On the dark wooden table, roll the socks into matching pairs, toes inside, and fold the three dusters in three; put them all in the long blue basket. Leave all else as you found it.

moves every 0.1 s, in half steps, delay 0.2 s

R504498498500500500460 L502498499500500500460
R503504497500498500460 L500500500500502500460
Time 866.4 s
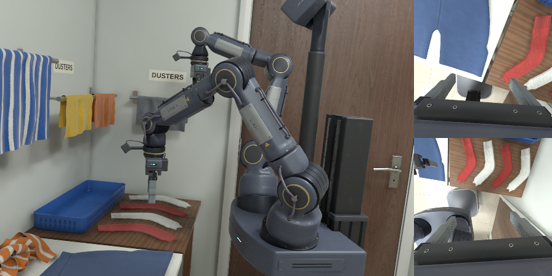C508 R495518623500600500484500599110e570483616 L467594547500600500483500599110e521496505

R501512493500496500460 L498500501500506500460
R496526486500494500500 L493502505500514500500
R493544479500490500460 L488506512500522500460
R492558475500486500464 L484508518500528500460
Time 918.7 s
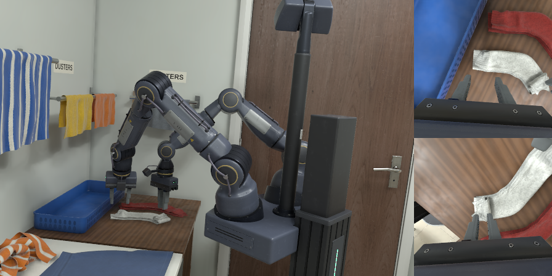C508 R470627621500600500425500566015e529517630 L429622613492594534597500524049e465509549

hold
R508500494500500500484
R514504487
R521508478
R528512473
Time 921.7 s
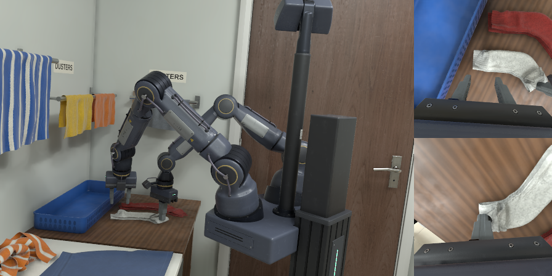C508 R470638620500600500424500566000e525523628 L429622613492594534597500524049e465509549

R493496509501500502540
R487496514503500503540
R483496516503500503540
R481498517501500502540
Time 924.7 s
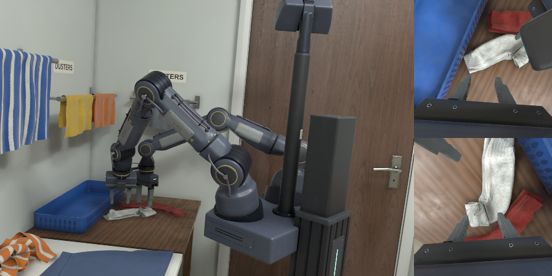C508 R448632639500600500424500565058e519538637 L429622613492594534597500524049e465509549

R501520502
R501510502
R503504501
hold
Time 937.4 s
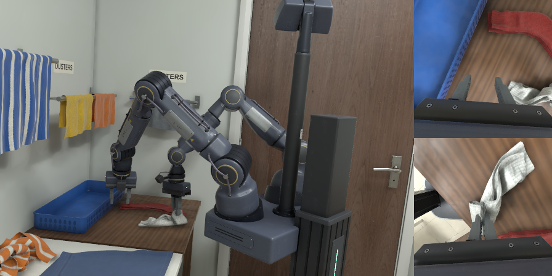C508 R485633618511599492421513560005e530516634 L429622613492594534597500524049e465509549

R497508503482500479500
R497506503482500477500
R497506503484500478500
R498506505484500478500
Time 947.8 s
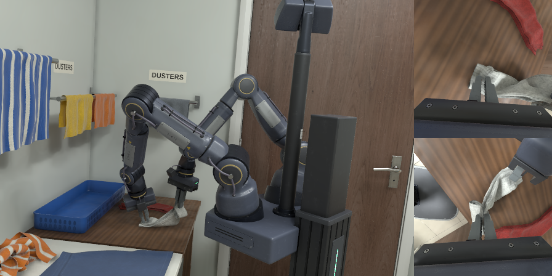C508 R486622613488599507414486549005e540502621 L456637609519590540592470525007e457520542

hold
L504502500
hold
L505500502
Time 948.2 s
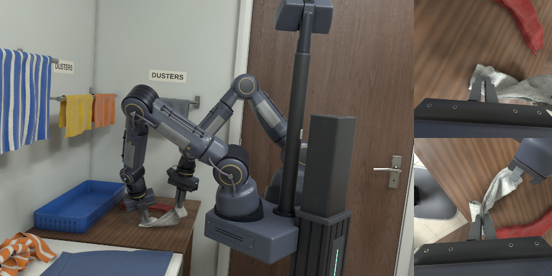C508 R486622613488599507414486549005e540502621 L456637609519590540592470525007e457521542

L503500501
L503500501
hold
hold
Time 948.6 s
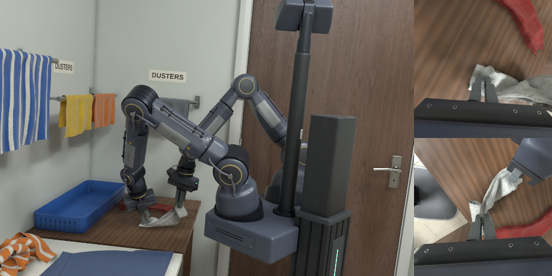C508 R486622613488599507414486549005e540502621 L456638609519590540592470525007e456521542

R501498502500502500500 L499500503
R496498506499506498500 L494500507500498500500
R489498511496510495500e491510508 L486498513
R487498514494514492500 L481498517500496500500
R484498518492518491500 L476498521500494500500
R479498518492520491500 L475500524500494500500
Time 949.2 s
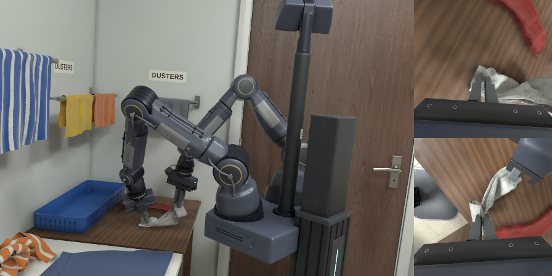C508 R485622614490599506416489553005e539503622 L455638611519590540592469525007e456522543

R480498519494516492500 L474498526500494500500
R481498521495512493500 L476498525
R480498524497508497500 L477498527500494500500
R482500523 L479498528500494500500
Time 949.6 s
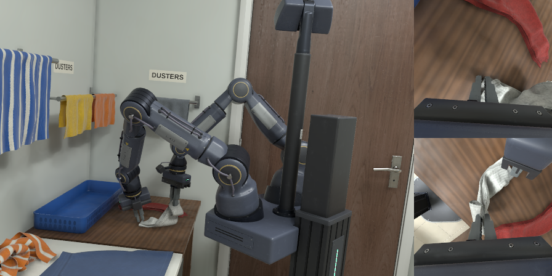C508 R480622618499600502423498564005e535508628 L448638616517590541590469529007e455524547

R482502523 L479498528501494502500
R483504520 L480498524501494502500
R486510513 L481498512500494500500
R491518499 L483498501500494500500
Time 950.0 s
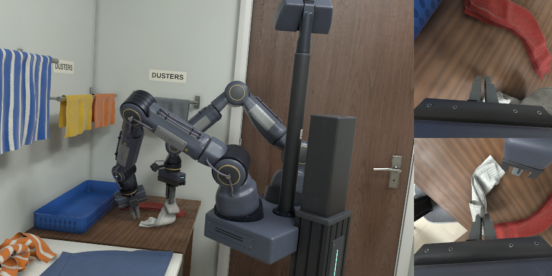C508 R476622622499600500425499566005e534510630 L444638621516589542589469532007e454525550

R493522490 L485498489500492500500
R495526483 L486498482500492500500
R496528480 L486498478500492500500
R495526478 L486498478501494502500
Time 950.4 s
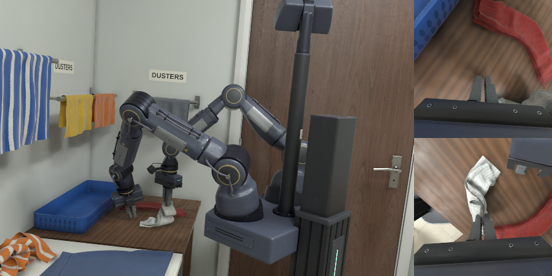C508 R473625623499600500425499566005e531513630 L440638622514589542588469536007e454526551

R496524476 L488498477501494502500
R495522474 L489498474
R493520475 L491498473500496500500
R494518476 L492498477500496500500
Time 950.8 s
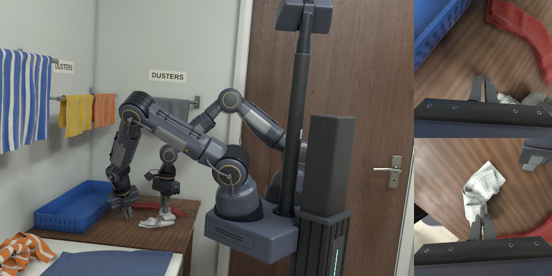C508 R472632618499600501425499566005e527518626 L437638617511589543586469541007e454525546

R497514482 L495498483
R500508489500500500500 L498498490
R500502496 L500498496
hold
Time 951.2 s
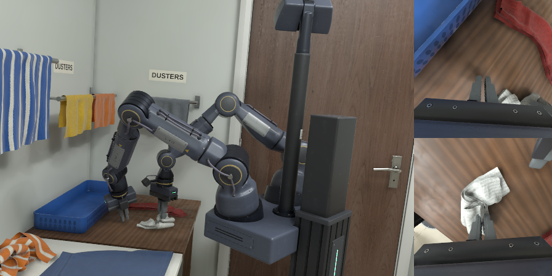C508 R470635614499600501425499566005e525521624 L435638612510589544585469543007e454525543

hold
hold
hold
hold
L503498501
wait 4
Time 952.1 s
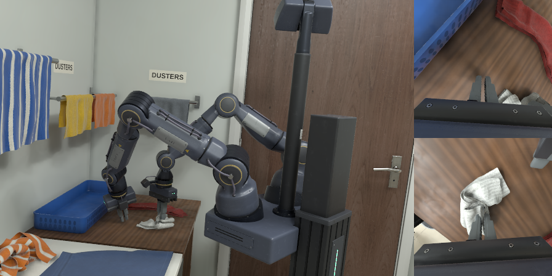C508 R470636613500600501425499566005e525521624 L434638612511589544585469543007e454525543

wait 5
R504496500 L504496500
R506490499 L504494500
R508478499 L506492499
R511468500 L509488501
R515462500499500498500 L511486500
R517460499 L513486499
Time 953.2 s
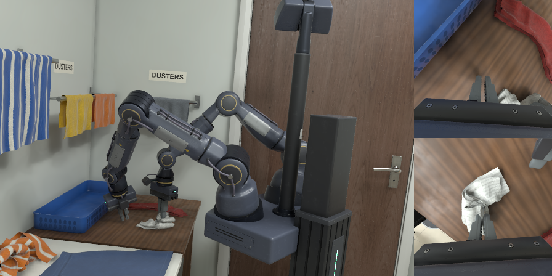C508 R471632613500600501424499566005e527518624 L435637612511589544585469543007e455524543

R517462499 L514486498500502500500
R519468498 L520488496500508500500
R521478498 L527490493498516501500
R525486498 L532490488498522501500
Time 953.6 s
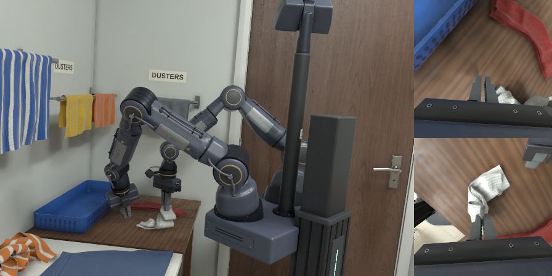C508 R474625613500600500424500565005e531513625 L438634612511589543586469541007e456522542

R527492497 L537490489500524500500
R528494499 L538492488500526500500
R527494497 L538494488500526500500
R528494499 L538494486500526500500
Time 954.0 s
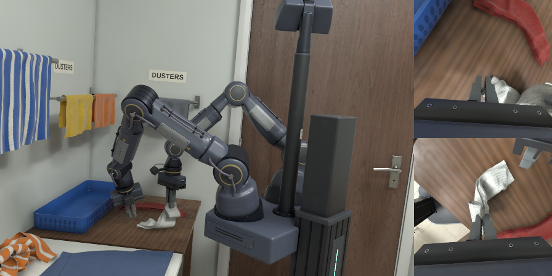C508 R479623613500600500424500565005e533510625 L444633610517590541591469528007e457521541

R525494498 L538494486500524500500
R523496499 L533492490500522500500
R517496499 L525494493499516498500
R511498500 L516496496500510500500
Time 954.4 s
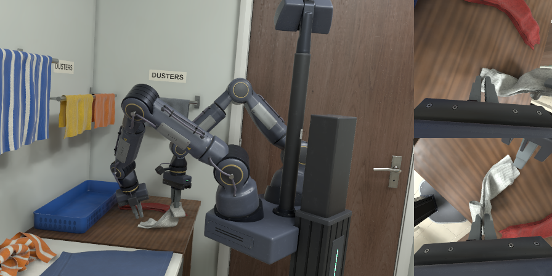C508 R484622612500600500424500565005e536506625 L452632607525590537595470510007e458520539

R506498499 L507498497500506500500
hold
hold
R503498501 L503498501
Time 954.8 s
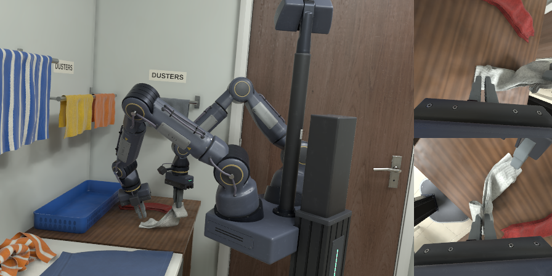C508 R485622612500600500424500565005e537505625 L453632606527590535595469505007e458520538

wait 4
R503498501
hold
hold
L504500500
R502498499 L507502501
L514508503
L520514502
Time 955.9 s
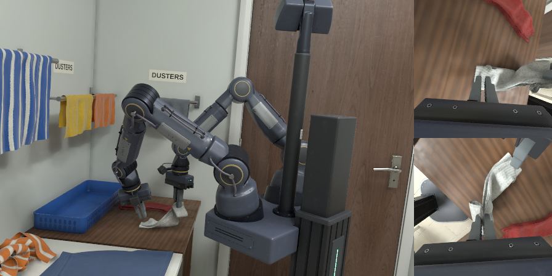C508 R485622612500600500424500565005e537505625 L454632606527589535595469505007e457520538

L523516503
L520514502
L516510502
L511506500
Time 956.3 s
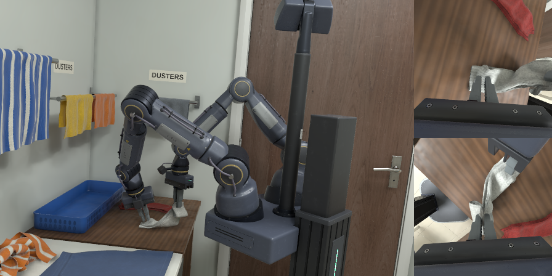C508 R485622612500600500424500565005e537505625 L457635607527589535595469505007e457521540

hold
L503500501
hold
hold
hold
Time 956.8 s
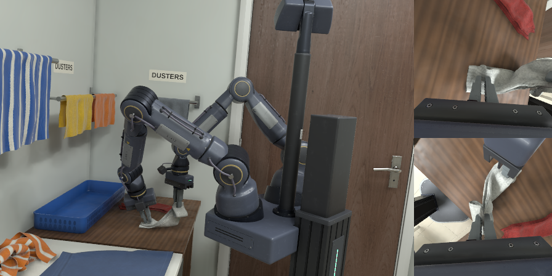C508 R485622612500600500424500565005e537505625 L458636607527589535595469505007e456522540

L502500499
L502504499
L502506499
L503506501
L503504501
L502506499
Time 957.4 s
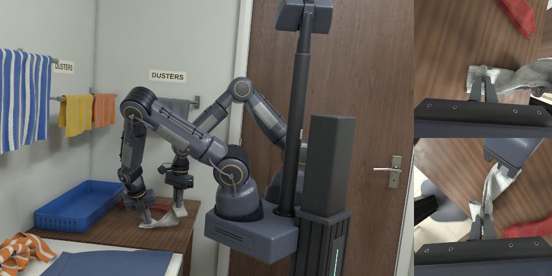C508 R485622612500600500424500565005e537505625 L458637607527589535595469505007e456522541

L502506499
L502506499
L502498499
hold
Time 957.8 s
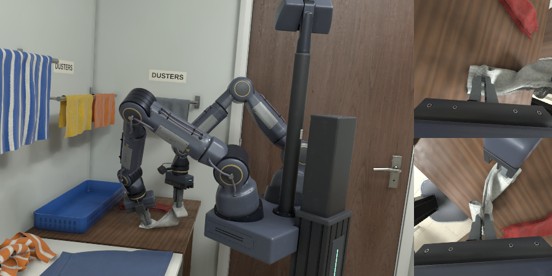C508 R485622612500600500424500565005e537505625 L458639607527589535595469505006e455523541

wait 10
L503500501
hold
L501502502
R501500502 L497502503
R496500506 L491502510500498500500
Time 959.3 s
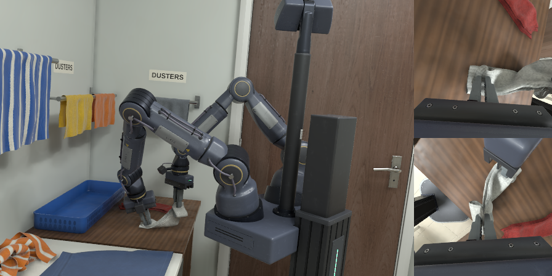C508 R485622612500600500424500565005e537505625 L458638607527589535595469505007e455523541

R490498513 L484502520500496500500
R486498517 L480502524500494500500
R484498520 L476502525500494500500
R484500520 L475502528501492502500
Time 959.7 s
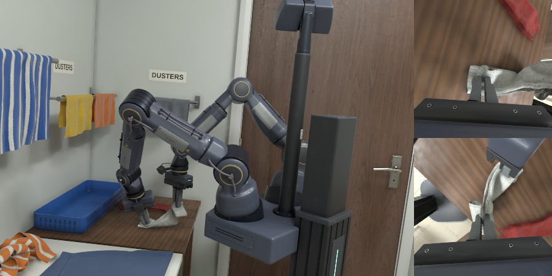C508 R484622613501600500424500565005e537506626 L456639609527589536595469506006e455524542

R482498519 L475502528501492502500
R483500520 L477502527500494500500
R483498520 L477502527500494500500
R483500520 L478502529500494500500
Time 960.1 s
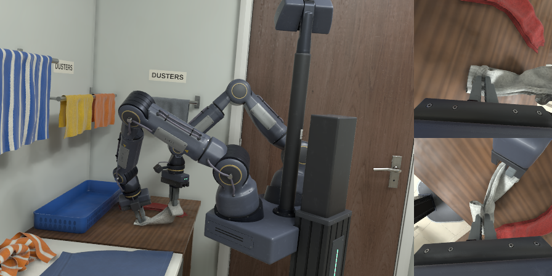C508 R480622618500600500424500565005e535509629 L451639615525589537594469511006e453526546

R483500520 L480502530500492500500
R483500522 L478502531501492502500
R485500522 L480502530501494502500
R487500516 L484502524500496500500
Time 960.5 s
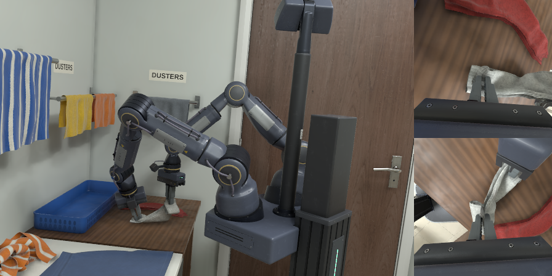C508 R476622621501600500424500565005e533510630 L447639620524589538594469515006e453528549

R489500511 L490502517500496500500
L495502509
R501498502
hold
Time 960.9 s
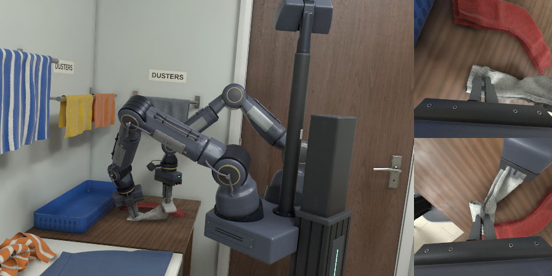C508 R473622625501600500424500565005e532512632 L443639624522589539593469518006e452529552

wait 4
R503502497 L499502498
R503506492 L495502493
R503514486499500503500 L490502487500498500500
R502518480 L489502479
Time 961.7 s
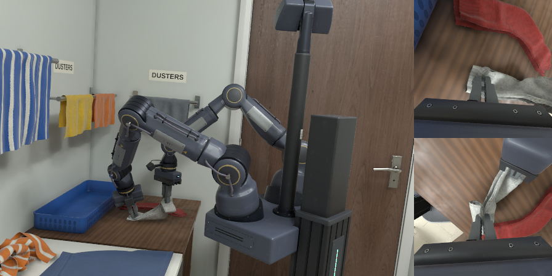C508 R473622625500600500424500565005e532513632 L443639625522589539593469519006e452529553

R503520477 L487502475498496501500
R501520476 L487502475
R501520476 L487502475501496502500
R500520474 L489502474
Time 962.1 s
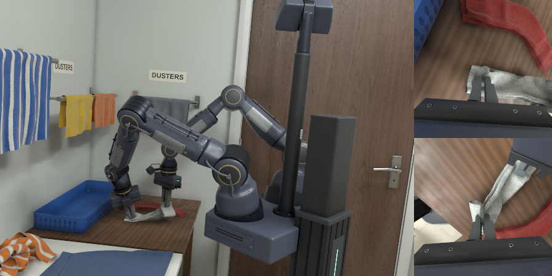C508 R473626621499600500424500565005e531514630 L440639621522589539593469520006e452529550

R498518475 L491502473500496500500
R499518477 L491502473
R499520477 L491502473498496501500
R498516475 L491502473
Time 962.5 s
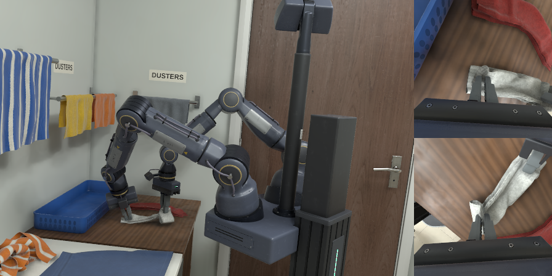C508 R472631616499600500424500565005e528518626 L437639616520589540593469522006e452529545

R497514473 L492502471500496500500
R495512474 L493502473
R498510479 L494502476
R500506485 L497502484498498501500
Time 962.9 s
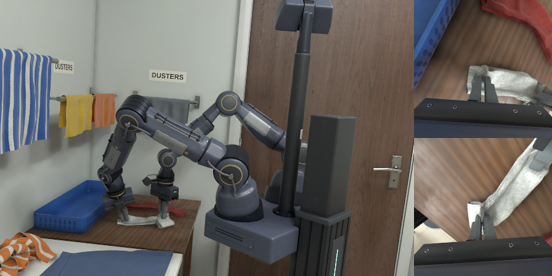C508 R471634611499600500424500565005e526520623 L435639611519589541592469524006e452529541

hold
L500502496
hold
R502498499500502500500
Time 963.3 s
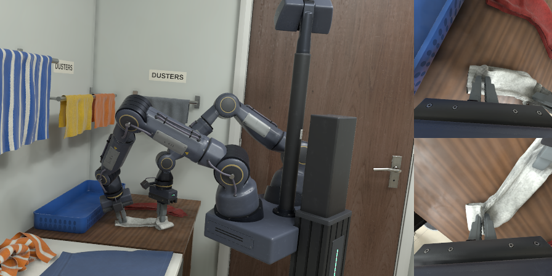C508 R471636608499600500424500565005e525521622 L434639608519590540592470525006e453528540

L502502499
hold
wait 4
R503500501497500497500
R503500501495500493500
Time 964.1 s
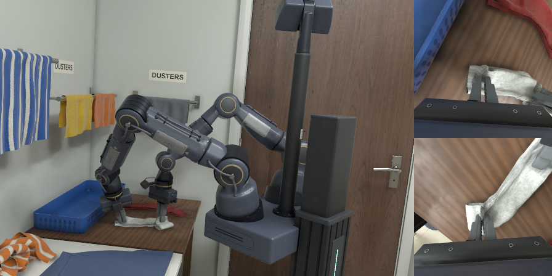C508 R471636608499600500425500566005e525521621 L434639608519590540592470525006e453528540

R501500502488500488500
R501498502484500483500
R501500502480500478500
R501500502479500476500
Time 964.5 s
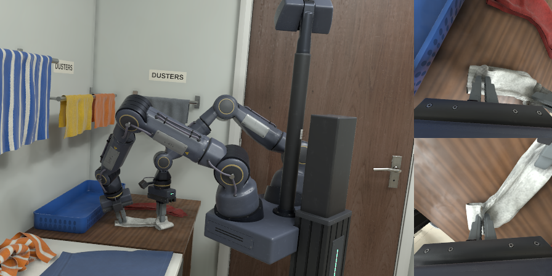C508 R470636608506600494425508566005e524523624 L434639608519590540592470525006e453528540

R501500502478500474500
R501498502481500476500
R503498501481500476500
R503498501482500479500
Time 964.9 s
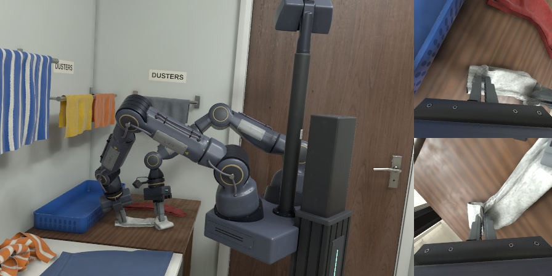C508 R470636608524595479429532562005e520536634 L434639608519590540592470525006e453528540

R503498501487500484500
R502498499492500491500
R502500499496500495500
hold
